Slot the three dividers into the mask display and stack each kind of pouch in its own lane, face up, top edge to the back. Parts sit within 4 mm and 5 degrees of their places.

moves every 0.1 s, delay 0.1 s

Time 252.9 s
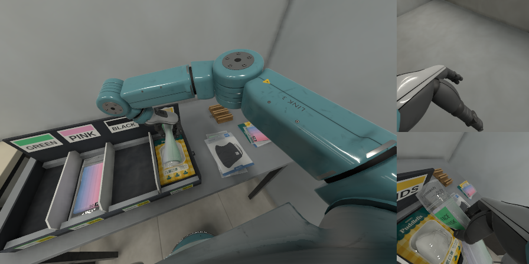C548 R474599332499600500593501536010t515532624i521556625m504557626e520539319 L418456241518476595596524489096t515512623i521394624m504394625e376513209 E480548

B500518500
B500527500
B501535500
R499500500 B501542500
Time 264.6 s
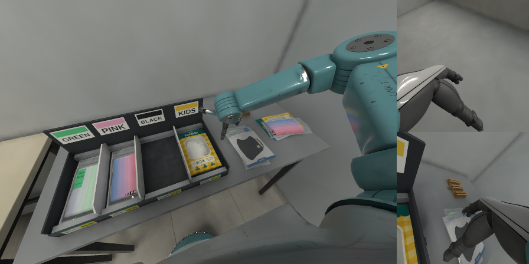C548 R540613355501600502555498583096t515490624i522603625m504603625e591535321 L418456241518475595596524488096t515512623i521394624m504394625e376513209 E480548

R558504519501486499500e562516461
R557504519501485500500e555515456
R557503519501485500500e547515454
R558503519501486499500
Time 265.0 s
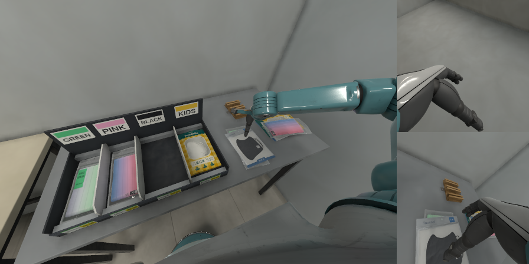C548 R561614363501600503538497592096t515490624i522603625m504603625e610541308 L418456241518476595596524488096t515512623i521394624m504394625e376513209 E480548

R558504518501485499500
R557503519501485500500
R557503519501485500500
R557503519501485500500
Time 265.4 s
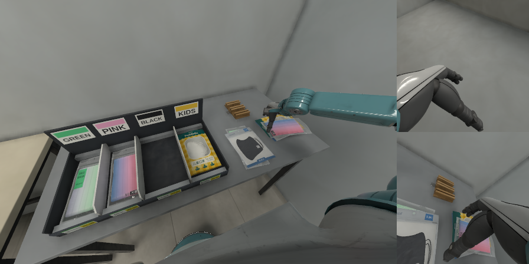C548 R586616371501600504517496598096t515490624i522603625m504603625e623545291 L418456241518475595596524488096t515512623i521394624m504394625e376513209 E480548

R555504518501485500500
R553504518501486500500
R549503516501487499500
R545502515501488499500
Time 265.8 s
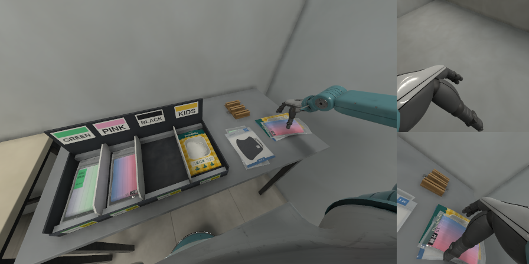C548 R610618379499600504496496600096t515490624i522603625m504603625e626547286 L418456241518475595596524488096t515512623i521394624m504394625e376513209 E480548

R536501512501490500500
R525501509501493500500
R514500506501496499500
hold
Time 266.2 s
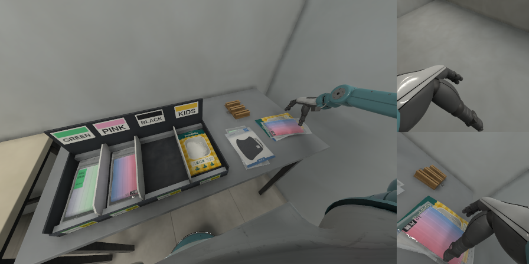C548 R624618384499600506483494598096t515490624i522603625m504603625e623547291 L418456241518475595596524489096t515512623i521394624m504394625e376513209 E480548

hold
hold
hold
hold
hold
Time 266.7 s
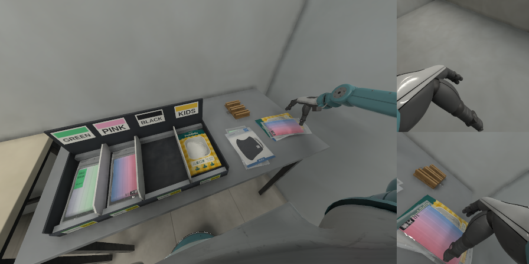C548 R624618384499600506483494598096t515490624i522603625m504603625e623547291 L418456241518475595596524489096t515512623i521394624m504394625e376513209 E480548

R499500499
hold
hold
R500502500
R500509500500500501500
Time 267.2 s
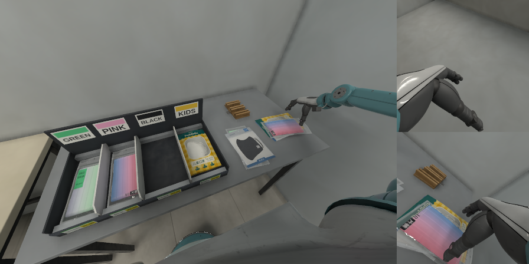C548 R624618384499600506483494598096t515490624i522603625m504603625e623547291 L418456241518475595596524489096t515512623i521394624m504394625e376513209 E480548

R500517500501500501500
R500526500502500501500
R500532500502500501500
R500529500502500500500
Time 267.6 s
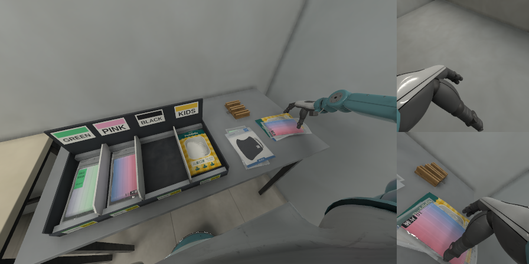C548 R624627384498600507483492598096t515490624i522603625m504603625e621550295 L418456241518475595596524489096t515512623i521394624m504394625e376513209 E480548

R500523500
R500515499
R500510499
hold
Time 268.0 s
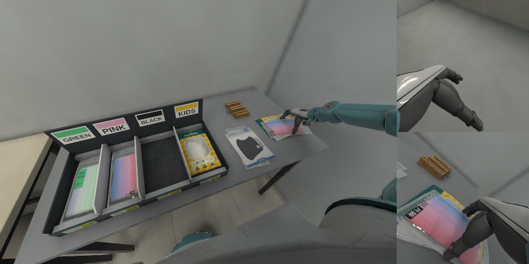C548 R624636384498600509483491598096t515490624i522603625m504603625e619553297 L418456241518475595596524489096t515512623i521394624m504394625e376513209 E480548

hold
hold
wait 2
Rt500507501i500495500m500494500
Rt500513501i500489500m500489500
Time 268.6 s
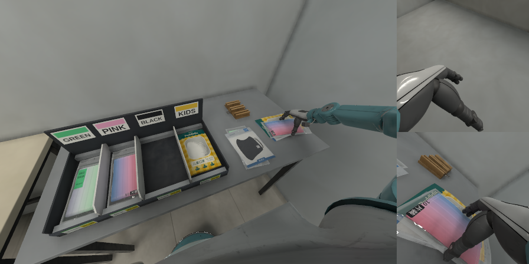C548 R624636384498600509483491598095t515492624i521601626m504602625e619553297 L418456241518475595596524489096t515512623i521394624m504394625e376513209 E480548

Rt500513500i500489500m500488500
Rt500510500i500489500m500488500
Rt500510500i500488500m500488500
R500501500t500512500i500489500m500488500
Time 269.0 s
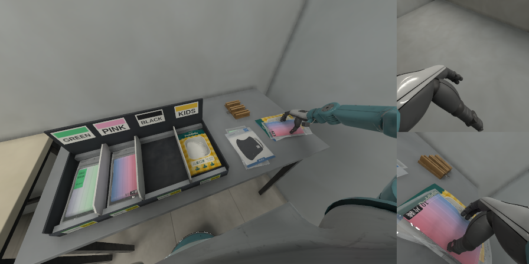C548 R624636384498600509483491598068t515505625i521588626m504589625e619553297 L418456241518475595596524489096t515512623i521394624m504394625e376513209 E480548

Rt500511500i500489500m500488500
Rt500510500i500488500m500488500
Rt500509500i500488500m500488500
Rt500510500i500487500m500487500
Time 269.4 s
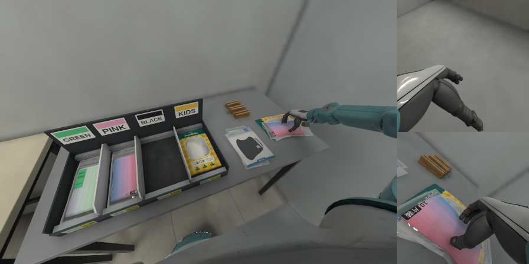C548 R624636384498600509483491598044t515516625i521574626m504575626e619553297 L418456241518475595596524489096t515512623i521394624m504394625e376513209 E480548

Rt500511500i500488500m500487500
Rt501513499i500493499m500493499
Rt501507499m500497499
Rt501509497i499492498m500495498
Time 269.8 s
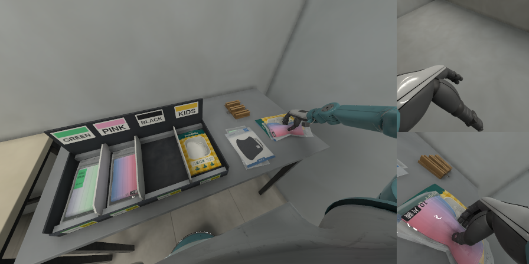C548 R624636384498600509483491598023t515526625i521564625m504564626e619553297 L418456241518475595596524489096t515512623i521394624m504394625e376513209 E480548

Rt501514496i499488497m500493498
Rt501518495i499487496m501492497
hold
Ri500493498m500496499
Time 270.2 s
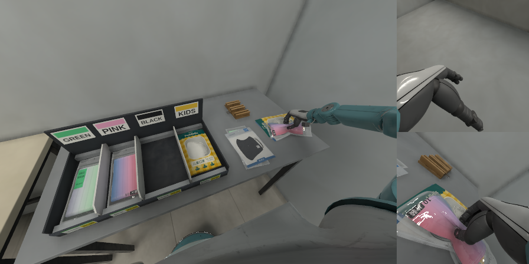C548 R624636384498600509483491598006t515535622i521555623m504558624e619553297 L418456241518475595596524489096t515512623i521394624m504394625e376513209 E480548

Ri500493498
hold
Rt501507498i500494498m500497499
Rt501505499i500495499m500498500
Rt500503500i500497500
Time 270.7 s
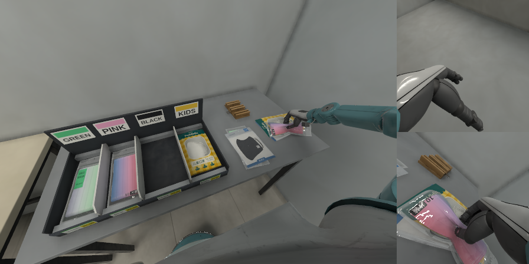C548 R624636384498600509483491598004t515536622i521554624m504556624e619553297 L418456241518475595596524489096t515512623i521394624m504394625e376513209 E480548

Rt500501500m500499500
R500498500t500501500i499498500m500499500
R500495500t500501500
R500487501499500500500t500501500i500499499
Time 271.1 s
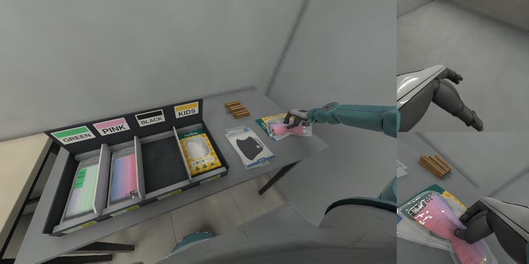C548 R624636384498600509483491598007t515534624i521554625m504556625e619553297 L418456241518475595596524489096t515512623i521394624m504394625e376513209 E480548

R500478501498500500500t500501500i500499499m500499500
R500468501496500499500t500501500i500499500
R499461501495500499500t500501500
R501464500495500499500t500501500
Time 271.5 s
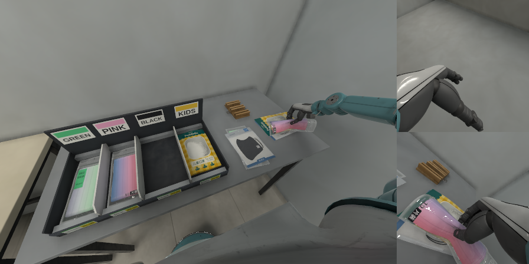C548 R623622384499600504483496598010t515532624i521556626m504557625e622548294 L418456241517475595596524489096t515512623i521394624m504394625e376513209 E480548

R501474500496500499500
R500485500
R500495500499500500500
R500499500
